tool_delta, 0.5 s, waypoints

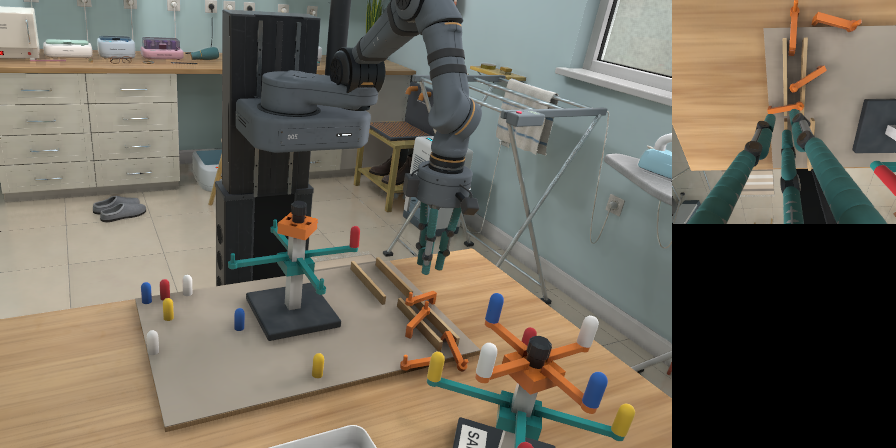R 233 528 973, 0 100 -2, -41 -1 -91, 27. Base. Camera 1467, 4 43 90, 100 -9 0

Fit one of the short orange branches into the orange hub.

R504496573501499503500 B500500500
